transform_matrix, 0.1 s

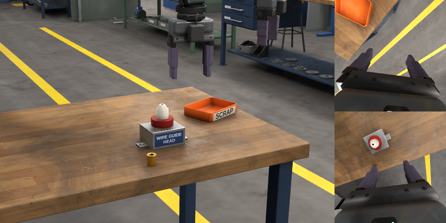R 407 -345 192, 0 0 -100, 73 68 0, 71. L 453 98 202, 0 0 -100, 0 100 0, 94. Base. Camera 922 -1458 491, -44 85 -31, 89 46 0
right matrix: -0.683 0.730 0.002 0.407 0.730 0.683 -0.001 -0.345 -0.002 0.001 -1.000 0.192; gripper: 0.071
left matrix: -1.000 0.001 -0.001 0.453 0.001 1.000 0.000 0.098 0.001 0.000 -1.000 0.202; gripper: 0.094
base: 0.000 0.000 0.000

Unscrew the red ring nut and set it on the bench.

right matrix: -0.476 0.880 0.003 0.369 0.880 0.476 -0.002 -0.342 -0.003 0.001 -1.000 0.165
